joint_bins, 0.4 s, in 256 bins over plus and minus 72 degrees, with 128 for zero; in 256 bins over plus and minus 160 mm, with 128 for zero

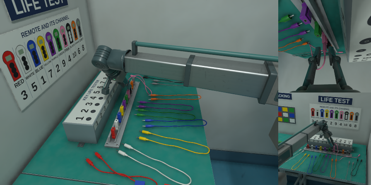R joints -77 91 189 189 -35 -95 95, 363 772 96, 54 -19 -82, 34 94 0, 20. Torso joints 579. Base. Camera -385 571 538, 83 15 -53, 16 -99 -4

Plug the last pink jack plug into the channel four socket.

144 135 141 141 164 121 149 54 128 128 128 128
